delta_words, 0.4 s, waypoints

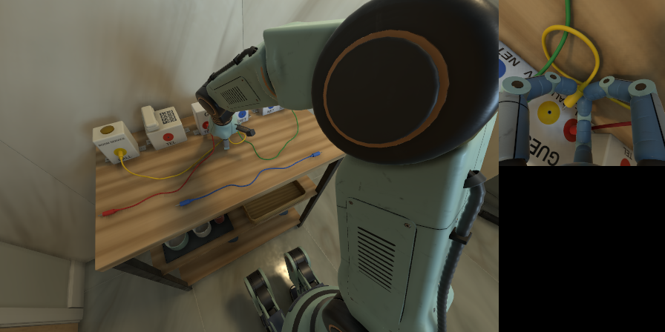R -85 443 492, -5 90 44, -78 24 -58, 7, tips 0 -15 132, 7 7 130, -7 8 130. Base. Camera 460, 0 78 63, 100 0 0

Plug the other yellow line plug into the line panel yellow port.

R left 8 away 24 cw 3 tipleft 2 close 7t500507496i496495497m504494496 B500500500
